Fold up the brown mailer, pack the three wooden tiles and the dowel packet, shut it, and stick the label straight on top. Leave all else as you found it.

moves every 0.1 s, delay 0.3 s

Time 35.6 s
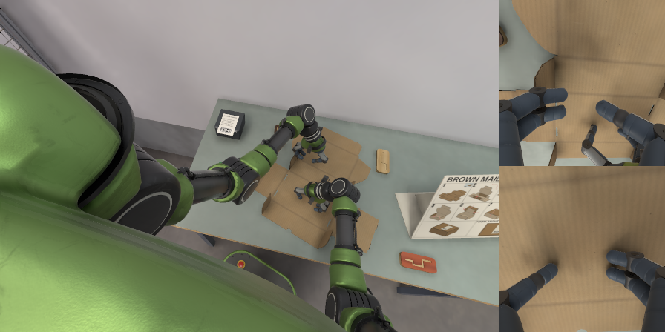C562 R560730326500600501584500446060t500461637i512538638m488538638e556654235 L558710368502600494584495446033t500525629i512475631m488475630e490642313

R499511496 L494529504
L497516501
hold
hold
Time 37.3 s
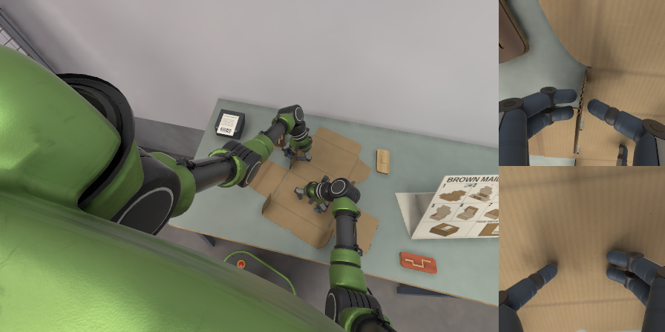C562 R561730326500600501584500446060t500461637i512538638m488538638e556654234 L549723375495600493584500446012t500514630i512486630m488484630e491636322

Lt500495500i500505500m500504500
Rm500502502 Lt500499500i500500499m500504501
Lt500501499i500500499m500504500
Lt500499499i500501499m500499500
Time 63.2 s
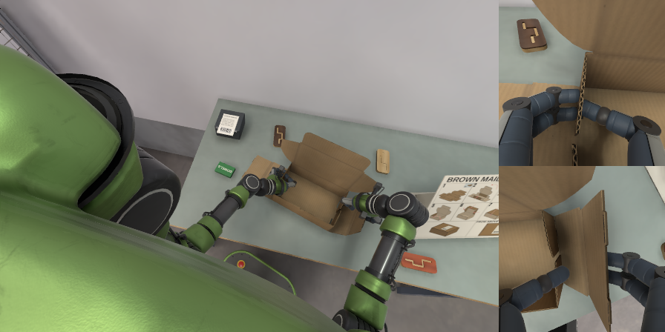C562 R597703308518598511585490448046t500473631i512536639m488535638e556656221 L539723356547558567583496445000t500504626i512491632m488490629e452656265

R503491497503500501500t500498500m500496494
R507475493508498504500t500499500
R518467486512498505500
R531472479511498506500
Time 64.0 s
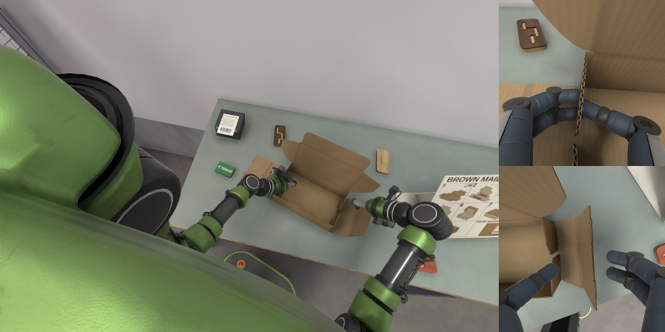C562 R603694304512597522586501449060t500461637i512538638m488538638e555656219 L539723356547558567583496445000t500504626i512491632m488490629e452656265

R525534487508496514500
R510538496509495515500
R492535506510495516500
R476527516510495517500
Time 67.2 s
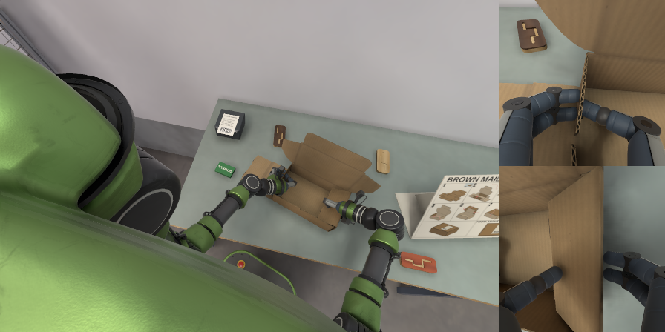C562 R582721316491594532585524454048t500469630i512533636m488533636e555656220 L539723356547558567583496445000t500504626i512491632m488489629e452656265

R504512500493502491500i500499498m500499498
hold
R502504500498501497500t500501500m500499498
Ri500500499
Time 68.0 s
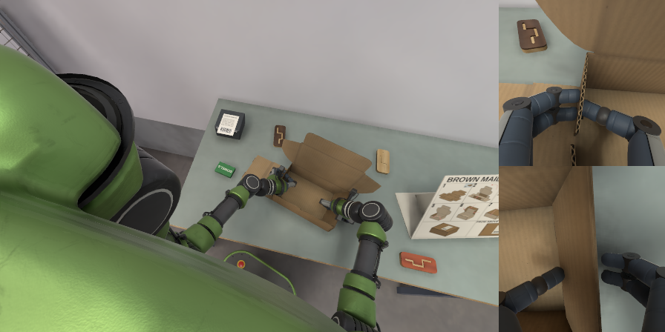C562 R585726315510598519585502448041t500472628i512531633m488530632e555656221 L539723356547558567583496445000t500504626i512491632m488489629e452656265

Rt500503500i500498498m500498498
Rt500504500i500498498m500497498
Ri500498499
Rt500503500i500498500
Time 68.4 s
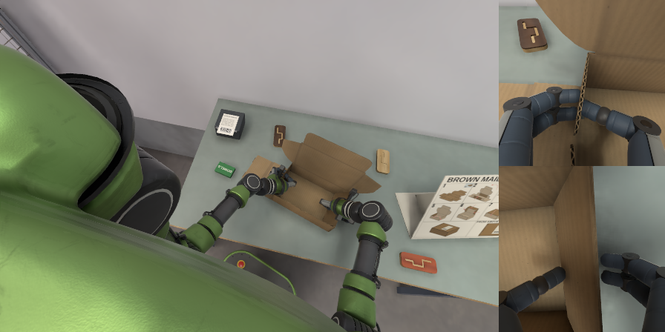C562 R585726315510598519585502448039t500474628i512529632m488529631e555656220 L539723356546559566583497445000t500504626i512491632m488489629e452656264

Ri500498500m500498500 L500501498501500498500
R500501497t500502500i500498500 L501504498504500496500
R501502495499500499500t500502499m500498500 L501506497506499494500
R502505495497501497500t500503499i500498499
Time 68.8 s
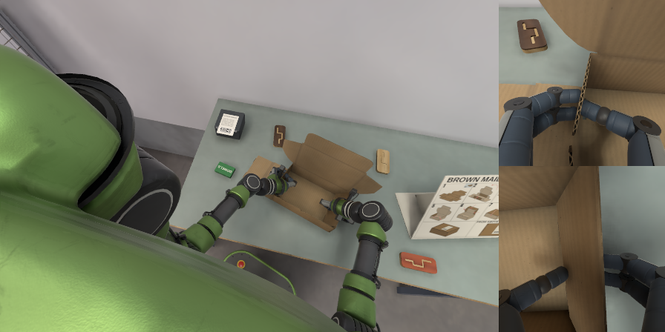C562 R584726315510598519585502448034t500476628i512527630m488527630e555656220 L539723356546559567583497445000t500504626i512492632m488489630e452656264

R503508497496501496500t500503500 L500507497
R504509498496501497500i500499500m500499500
R505510498497501498500
R505509498497501499500 L500505497506500495500
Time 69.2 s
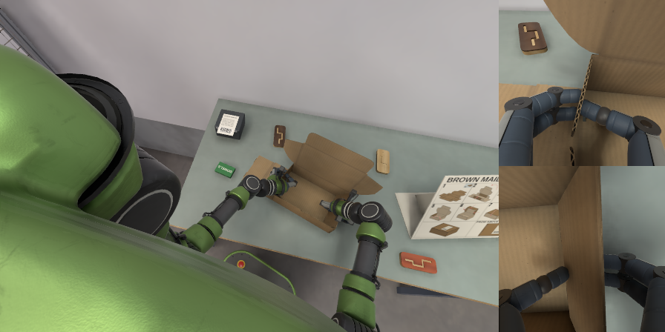C562 R585727314511598517585499447031t500478628i512525630m488525630e555656220 L539723356547556568584496446000t500504626i512492632m488489629e452656265

R505508498 L500504498507500494500
R504505499498500500500i500499500m500499500 L501503498507500493500
Rt500502500 L501503498506499492500
R502502501t500503499i500498499m500499500
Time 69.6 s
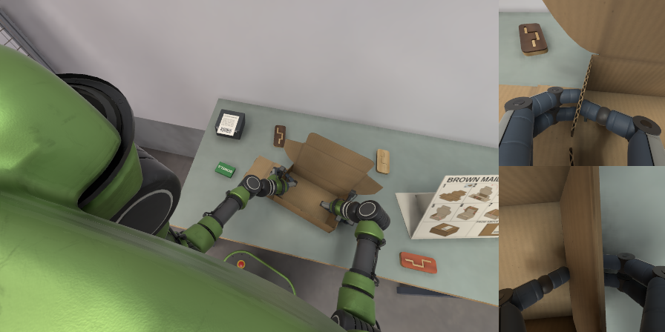C562 R586730314514598514584496447029t500479628i512525630m488524629e555656221 L540723356547555569583498445000t500504626i512492632m488489629e452656265

R502502501500500500500t500505499i500497499m500497500
R501501501507500498500t500505499i500497499
R500500501514499496500t500505499i500497499m500497499
R501499500519499494500t500505498i500497499m500497499
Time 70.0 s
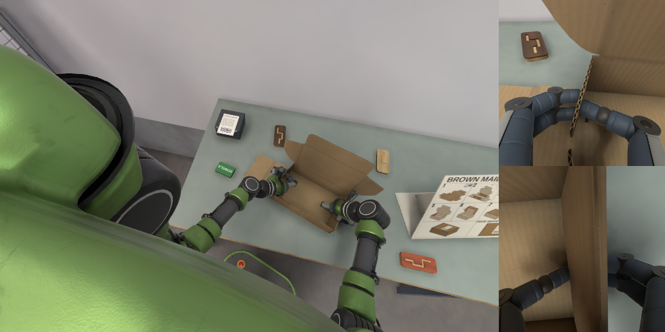C562 R587730314513598513585495447026t500480627i512523629m488523629e556656223 L540721356548551571583499444000t500504626i512492632m488489630e452656264

R501498500519499493500t500506498i500496499m500496499
R501498500513499494500t500506498
Rt500507498i500496499m500496499
R502499501t500508497i500495499m500496499
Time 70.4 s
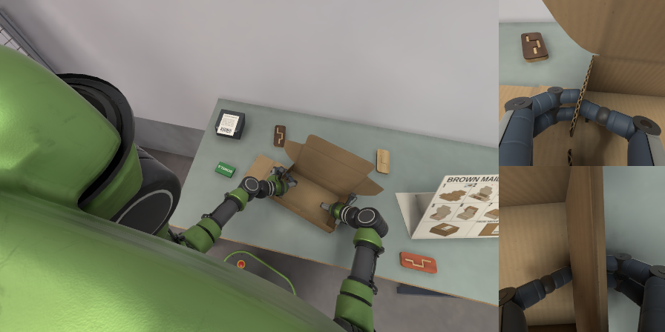C562 R586730314517595526585499447022t500482627i512521629m488520629e553657217 L540721356549551571583499444000t500504626i512492632m488489630e451656264

Ri500494498m500495499
Rt500508496i500493498
R501500501501500500500t500509496m500494499
Rt500510495i500493497
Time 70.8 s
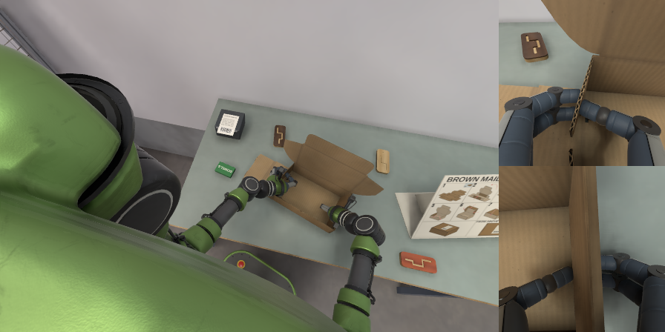C562 R586730314521592534585500448019t500484627i512520629m488519628e551657213 L540721356549551571583499444000t500504626i512492632m488489630e452656264

Rt500510495i500493497m500494499
Rt500511494i500492497m500493498
R501500500i500491496m500492498 L501508499502499494500
R502500499502501499500 L502506499504499493500
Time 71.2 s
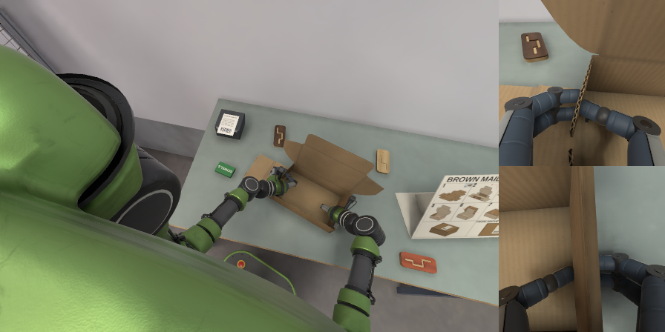C562 R587730314521591535585500448017t500485627i512519629m488518629e551657213 L539721356548551571583499444000t500504626i512492632m488489630e451656264

R504500498504503498500t500512493i500490496m500491498 L502504500506499492500
R503500498507503497500
R502501499508502496500t500513492i500490496m500491497
R501502500510500495500
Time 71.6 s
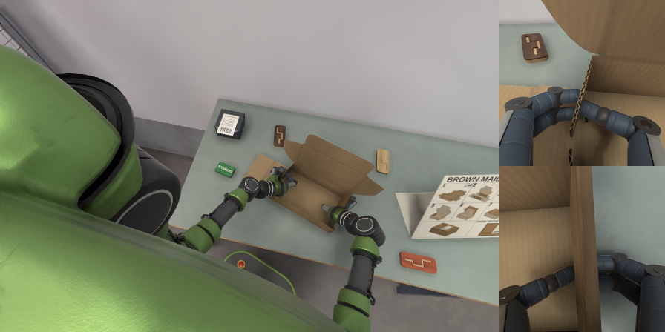C562 R587729314523591536585500447014t500486627i512517629m488517629e550657212 L540720357549548572583499444000t500504626i512492632m488489630e451656264

R501503500511500494500t500514491i500490495m500491497
R501504500511499494500
R501505499511499494500t500514491i500488494m500489496
R500505499510499495500
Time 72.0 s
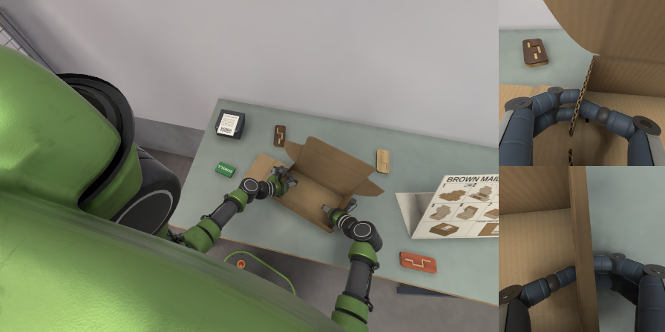C562 R588729314527587541584500445011t500488627i512516629m488516628e549657209 L540720357550546573583499444000t500504626i512492632m488489630e451656264

R500506499t500513491i500487494m500487495
hold
Rt500513491i500486493m500486494
Rt500514490i500486492
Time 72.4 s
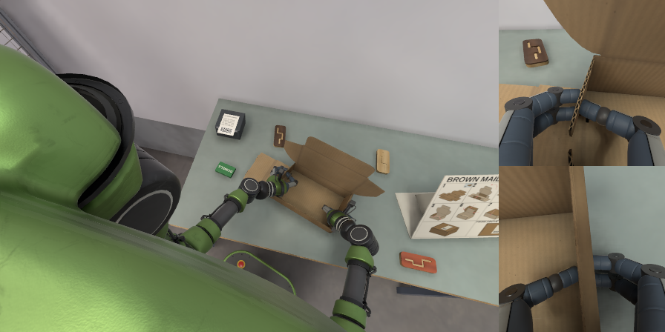C562 R589728315532583545582498443007t500491626i512515630m488515629e548656207 L540720357550546573583499444000t500504626i512492632m488489630e452656264

Rt500514490i500486492m500485493
Rm500486493
R499509500t500509493i500489494m500489495
R499512500t500507495i500491495m500491496
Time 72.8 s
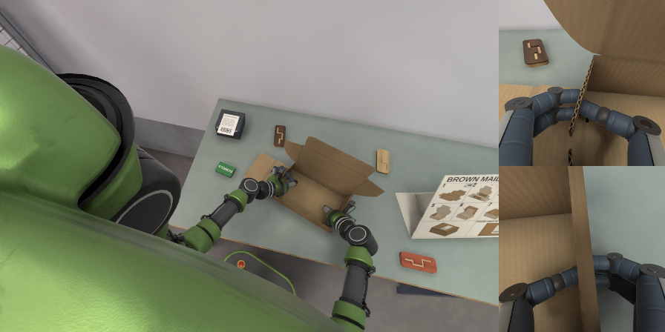C562 R589728315534583545582497443004t500493626i512514630m488514629e548656206 L540720357550546573583499444000t500504626i512492632m488489630e452656265

R499515500t500505497i500492496m500492497
R499516499t500504498i500493497m500493498
R499518499t500503498i500494497m500494498
Rt500503498
R498519498t500502499i500494497m500495499
R498519497
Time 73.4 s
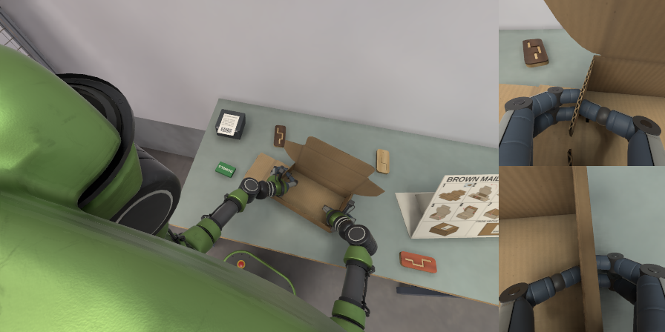C562 R589728315535582546583495445004t500493626i512515631m488514629e549656207 L541720357550546573583499444000t500504626i512493632m488489630e452656265

R498519497i500494497 L501508499502499495500
R498520496
hold
hold
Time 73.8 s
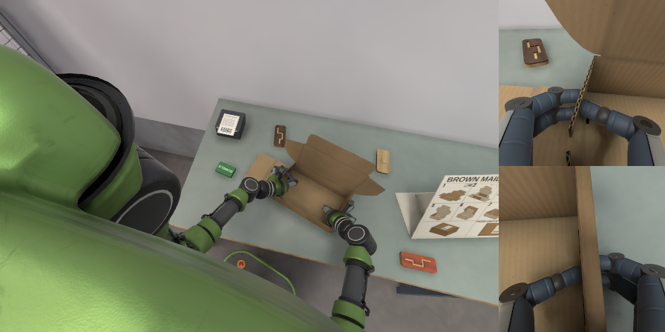C562 R590729315536581546583494445005t500493627i512515631m488515630e549656207 L541720357550546573583499444000t500504626i512493632m488489630e453656265

R498521496t500501499i500494498
hold
Rm500495498
hold
hold
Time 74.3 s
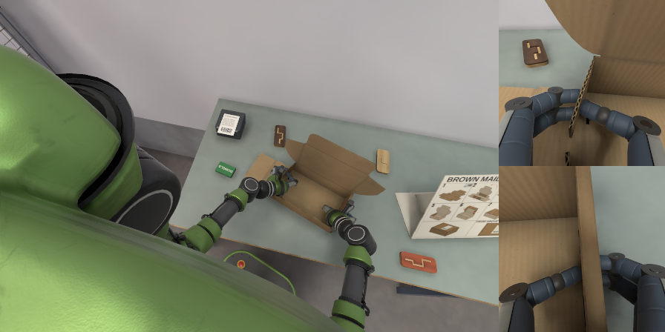C562 R590729316536581547583494445005t500493627i512516631m488515630e549656207 L541720357550546573583499444000t500504627i512492632m488489630e453656265

hold
R498521495
L501508498
Rm500495499
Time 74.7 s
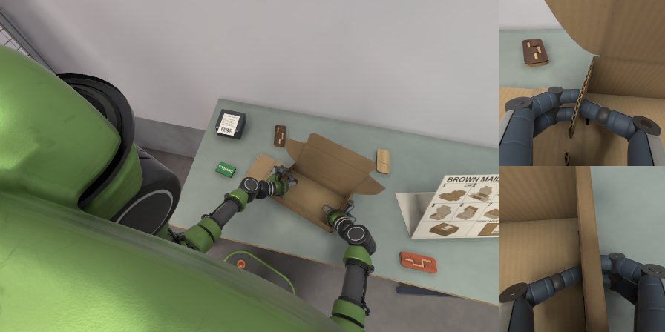C562 R590729316536581547583494445006t500493627i512516631m488515630e549656207 L541720357550546573583499444000t500504627i512492632m488489629e453656265

hold
R497521494
hold
R497522494
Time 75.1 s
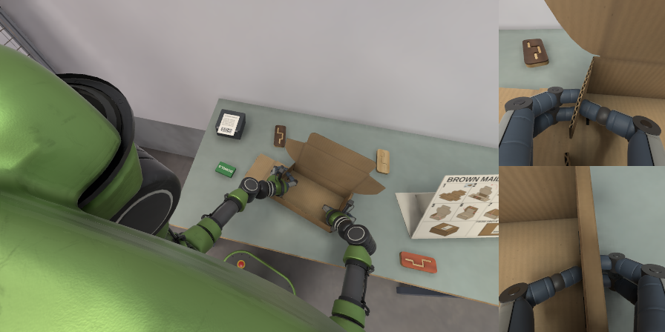C562 R590729316536581547583494445006t500493627i512516631m488515630e549656207 L541720357550546573583499444000t500504627i512492632m488489629e453656265

hold
hold
hold
hold
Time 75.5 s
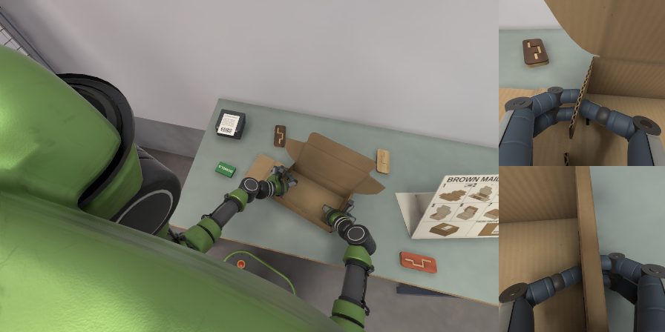C562 R590729316536581547583494445006t500493627i512516631m488515630e549656207 L541720357550546573583499444000t500504627i512492632m488489629e453656265

hold
hold
hold
hold
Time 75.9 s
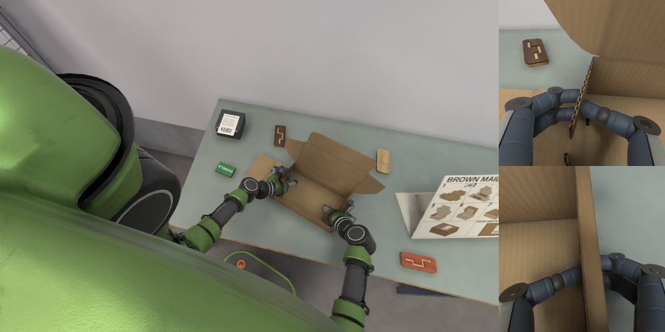C562 R590729316536581547584494445006t500493627i512516631m488515630e549656207 L541720357550546573583499444000t500504626i512492632m488489629e453656265

R495518493500502506500i500495498 L507507495t500487490i500514490m500514494
R494514493495504506500i500498500m500498500 L512507492t500494496i500506496m500506498
R494513493496504506500t500499500i500501500m500501500 L514507491t500501500i500499500m500500501
Rt500498500i500502500m500502500 L512507490t500502500i500499499m500498500
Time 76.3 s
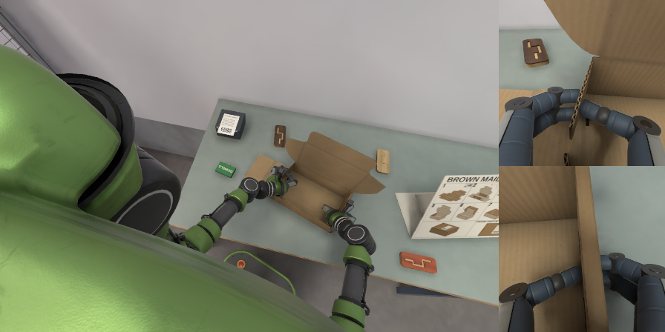C562 R590729316536581547584494445006t500493627i512516631m488515630e549656207 L541720357550546573583499444000t500504626i512492632m488489629e453656265

R496503497t500496501i500503500m500503500 L507505492t500503500i500499499m500497500
R497497497503498501500t500496500i500504500m500504500 L502501493500500496500t500503500i500498499m500496500
R498481497499498505500t500486501i500511499m500511500 L497492494495500500500t500512501i500490498m500490500
R500462499494499509500t500478503i500520503m500521505 L493482494491501506500t500522502i500480497m500482501
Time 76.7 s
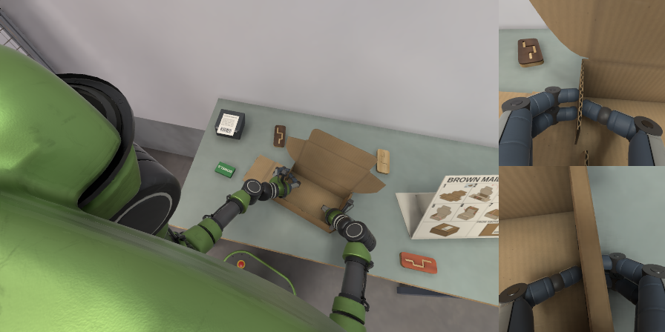C562 R588731314534586538581495441009t500491627i512517631m488517630e548656207 L543720355550546574583499444001t500507627i512489633m488488630e451656265

R498447502488499513500t500476510i500517508m500521511 L490472496485500511500t500518502i500484499m500486501
R492442505482500517500t500483509i500511507m500511507 L486468496480499515500i500492499m500493500
R480448510476500519500t500491506i500503504 L481469498476499518500m500499500
R464462518472500520500m500498499 L475473501474499519500
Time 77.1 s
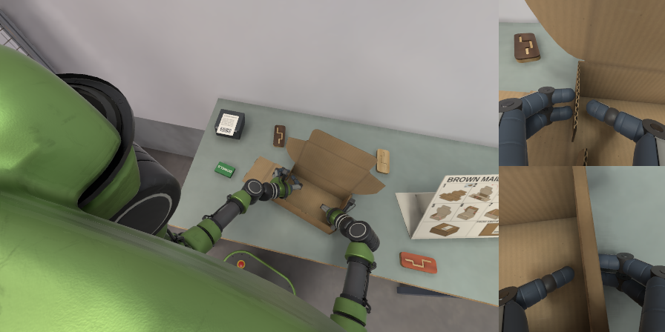C562 R587724313528589536582498442040t500474629i512531633m488532633e548656208 L543717353549553569583496444029t500522629i512476631m488476630e449655262

R457485521472500518500 L468480506472500518500
R459512521476500515500 L460490509471501516500
R469537515483500510500m500499500 L453499513470502515500
R482556507490500506500 L448507516469502514500
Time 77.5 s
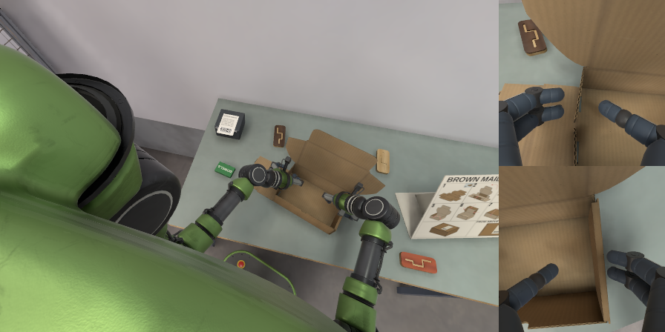C562 R579709317508599513582501443060t500462637i512538639m488539638e555656224 L537708352537577552583497445039t500528629i512472630m488472630e452656264

R492554501 L447517520471502513500
R497537499 L450529524475501511500
R499517499 L454540527480501510500
L457548529483501509500
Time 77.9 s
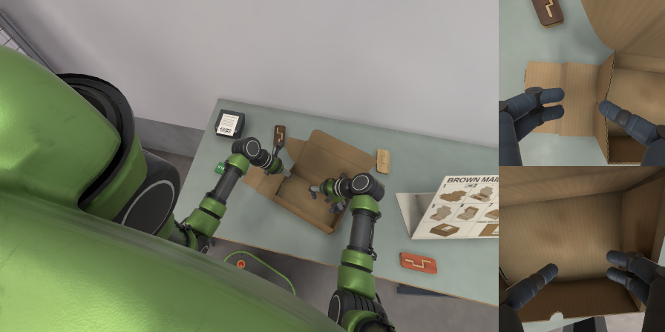C562 R570718321497600494582499443059t500462637i512538639m488538638e558654232 L524708354526593526583493445039t500528629i512472630m488472630e457657271

L466542524488500508500
L479526514493500505500
L490511505497500503500
hold
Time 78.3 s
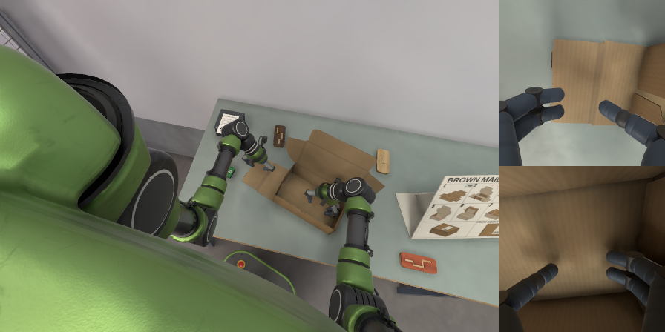C562 R569728321496600493582499443059t500462637i512538639m488538638e558654235 L508720362515599502583488446039t500528629i512472630m488472630e462655288

hold
L500500499
hold
hold
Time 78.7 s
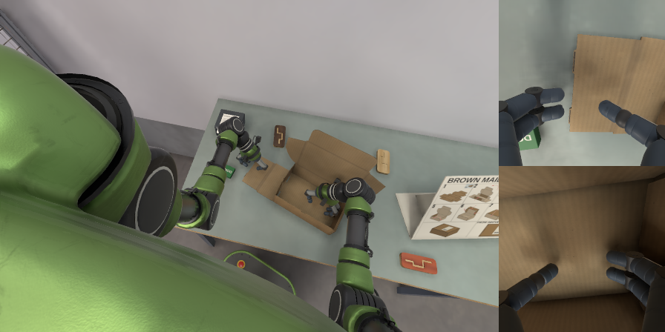C562 R569728321496600493582499443059t500462637i512538639m488538638e559654234 L503726366510599495584489447039t500528629i512472630m488472630e463654296

R500500499503499499500
R501501497506497497500
R501505496508496496500
R501509497
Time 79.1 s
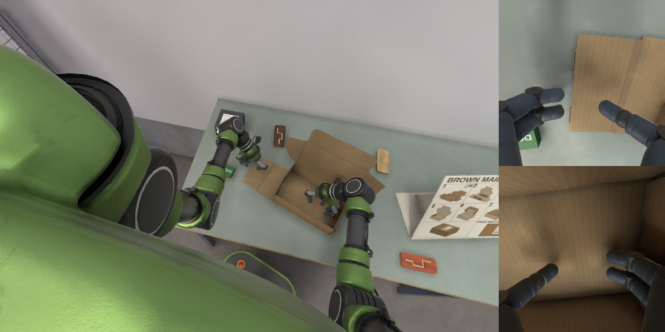C562 R569728321496600493582499443059t500462637i512538639m488538638e559654234 L503726366510599495584489447039t500528629i512472630m488472630e464654296

R501512499
R500513499
R501511499
hold
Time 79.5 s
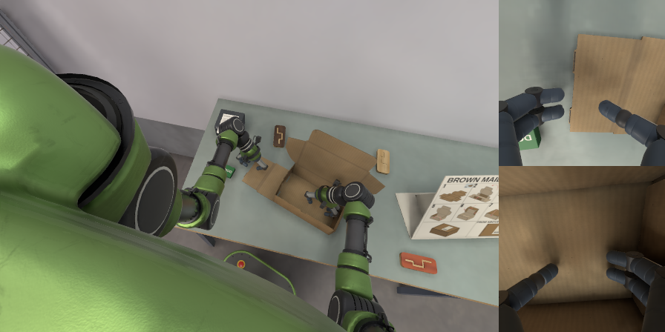C562 R570729321500600500584500445059t500462637i512538639m488538638e557655231 L503726366510599495584489447039t500528629i512472630m488472630e464654296

Rt500499501
hold
hold
R501511499t500499501 L500510497500501501500
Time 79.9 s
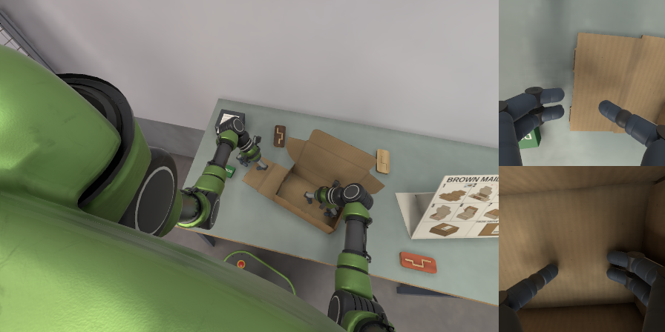C562 R570730322500600501584500446059t500462636i512538638m488538637e558655232 L503726367510599495584489447039t500528629i512472630m488472630e464654297

R501512499m500500502 L499518493499501501500
Rt500498502 L499520493499501501500
R501511499 L501515495
Ri500499502 L505508496
L508504495
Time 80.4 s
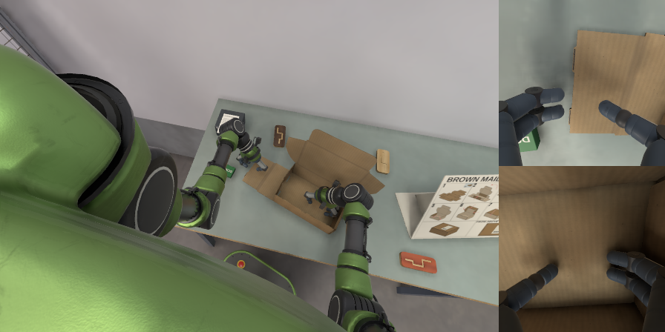C562 R571730322500600501584500446059t500462636i512538637m488538637e558655233 L503729366510599495584489446039t500528629i512472630m488472630e464654297

Rm500499502 L509501495
L508501495
R500511499m500500503
Rt500497502i500499502 L504500499
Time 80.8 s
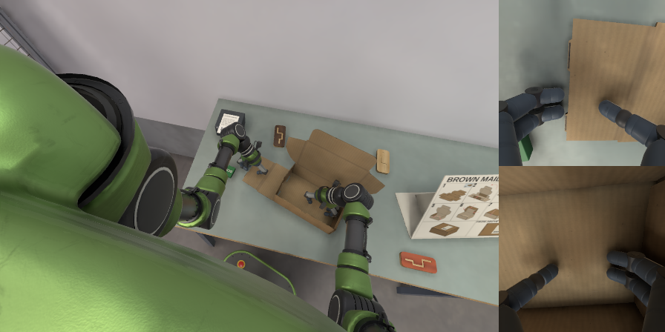C562 R571730322500600501584500446059t500462637i512538638m488538638e558655233 L504732364509599494583489446039t500528629i512472630m488472630e465654297

L503497499
R501511499m500499502 L503494499i500502500
L504490499i500503500m500503500
Rt500496502 L504486498i500504500m500504500
